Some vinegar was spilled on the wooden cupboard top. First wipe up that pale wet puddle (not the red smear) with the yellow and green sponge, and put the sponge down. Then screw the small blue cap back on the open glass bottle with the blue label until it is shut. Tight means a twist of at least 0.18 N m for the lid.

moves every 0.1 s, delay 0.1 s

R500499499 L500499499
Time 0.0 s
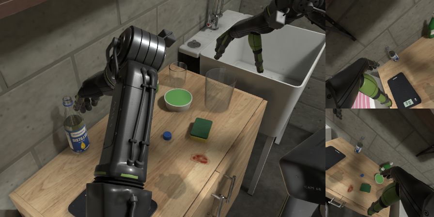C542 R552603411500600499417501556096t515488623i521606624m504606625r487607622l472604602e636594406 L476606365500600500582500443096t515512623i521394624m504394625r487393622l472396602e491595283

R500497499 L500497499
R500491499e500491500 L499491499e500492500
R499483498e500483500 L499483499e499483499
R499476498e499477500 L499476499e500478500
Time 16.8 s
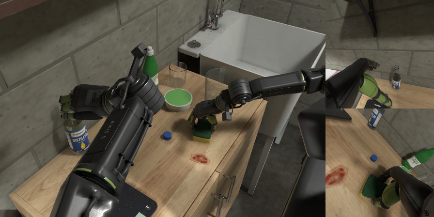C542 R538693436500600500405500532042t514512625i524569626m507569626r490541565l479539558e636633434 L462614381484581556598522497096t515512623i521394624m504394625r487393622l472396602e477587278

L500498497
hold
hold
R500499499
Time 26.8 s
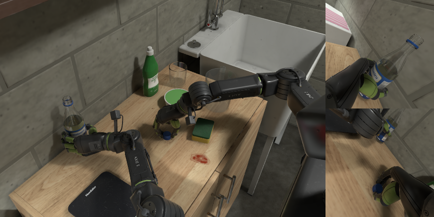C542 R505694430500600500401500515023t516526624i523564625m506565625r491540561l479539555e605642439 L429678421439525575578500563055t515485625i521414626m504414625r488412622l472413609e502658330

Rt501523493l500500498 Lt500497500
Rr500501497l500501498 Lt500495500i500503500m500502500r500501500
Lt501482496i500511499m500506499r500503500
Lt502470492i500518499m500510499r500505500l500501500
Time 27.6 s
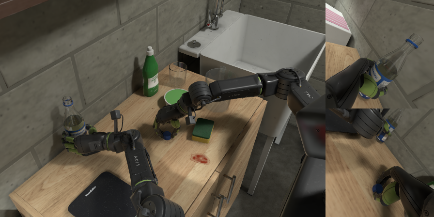C542 R505694430500600500401500515023t516526624i523564625m506565625r490542556l478541551e605642439 L429678421439525575578501563049t516481624i521417625m504416625r487414622l472413609e502658330

hold
hold
R500485499 L502487497i500518498l501501500
R500471499 L506477497501501500500e485498490
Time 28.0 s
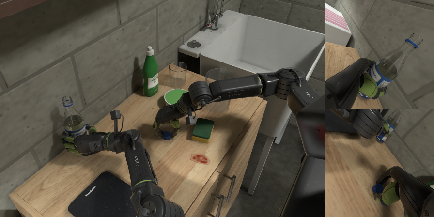C542 R505692430500600500401500515023t516526624i523564625m506565625r490543556l478542550e605641439 L429677421439526575578500563049t515481624i520418625m504416625r487414622l472414610e502658329

R500460498 L518475495501504501500e477502482
R500455497 L533482492500506500500e476506476
R500453496500498500500 L543491490500508500500e478506476
R499453496500497500500 L546494491500509500500e484506480
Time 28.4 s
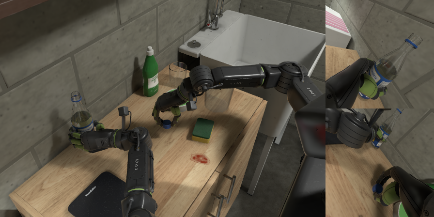C542 R505674430500600501401500514023t516526624i523564625m506565625r490543556l478542550e604634440 L442671419445525580583500556049t515481624i520418625m504416625r487414622l472413609e492661319

R498454497500496500500 L547497491500510500500e494515483
R498454496499495500500t500523493 L547497492500510500500e501521485
R498454495499495500500 L545496491500509500500e502518488
R497454495500495500500 L545495491500509500500e501512491
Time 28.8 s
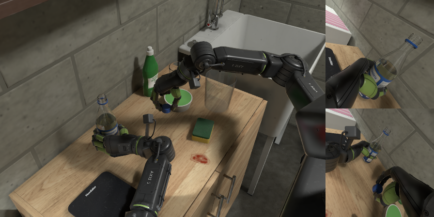C542 R504655429500600500400500507023t515526624i523564625m506565625r490543556l478542550e601628440 L462671416457526586590500544049t515481624i520418625m504416625r487414622l472413609e490668312

R497454495500494500500 L546495491501509501500e502509493
R497455494500494500500 L546496492501509501500e503509494
R496457492500494500500 L543498492500509500500e504508496
R493460488500494500500 L538501493500508500500e505509497
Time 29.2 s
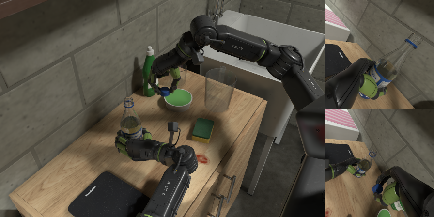C542 R503636426500600500400500498023t515526624i523564625m506565625r490543556l478542550e594620439 L482671413469526591595500532049t515481624i520418625m504416625r487414622l472413609e492672309

R487468482500494500500 L525507495501505500500e509513496
R483478477500494500500 L512513497500503500500e512517495
R481490474500495500500 L503513498
R480499473501496500500 L501509499
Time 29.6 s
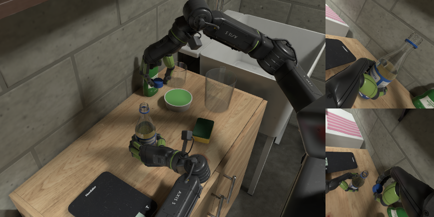C542 R496626418500600500401500489023t515526624i523564625m506565625r490543556l478542550e585615436 L489677412474526593596500527049t515481624i520418625m504416625r487414622l472413609e496678307

R481503473501497500500 L501503499t504466489i500517498l500502500
R484505476500497501500
R490511484
R495514492500499500500
